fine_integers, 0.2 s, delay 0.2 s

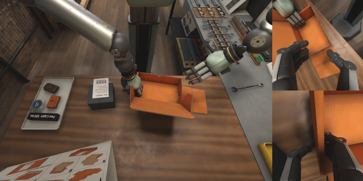R 488 -98 24, 5 17 -98, 22 96 17, 5, tips 0 -14 145, 23 9 146, 0 8 146, -23 8 147. L 483 156 168, -12 -53 -84, -70 65 -31, 49, tips 0 34 145, 23 -33 146, 0 -33 146, -23 -32 146. Base. Camera 823 -118 612, -52 4 -86, 6 100 2
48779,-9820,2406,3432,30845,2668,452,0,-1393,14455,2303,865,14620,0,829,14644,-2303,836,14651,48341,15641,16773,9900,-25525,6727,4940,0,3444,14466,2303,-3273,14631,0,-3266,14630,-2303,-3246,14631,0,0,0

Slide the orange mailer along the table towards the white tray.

49214,-10338,2410,2804,30968,2662,0,0,-132,13896,2303,285,14363,0,143,14358,-2303,150,14359,47280,19402,15659,7578,-27546,7781,3762,0,2744,14466,2303,-2574,14632,0,-2568,14630,-2303,-2846,14631,0,0,0
